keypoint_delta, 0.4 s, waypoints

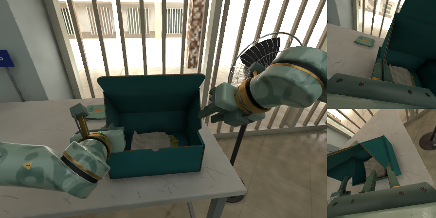R 123 225 350, -36 71 60, 91 41 6, 30. L -161 276 366, -12 31 94, 99 -3 13, 2. Base. Head -8 30. Camera 445, 0 50 87, 100 0 0

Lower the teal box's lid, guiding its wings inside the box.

R534492518466491471464512466 L500500500496501499505501501 B500500500
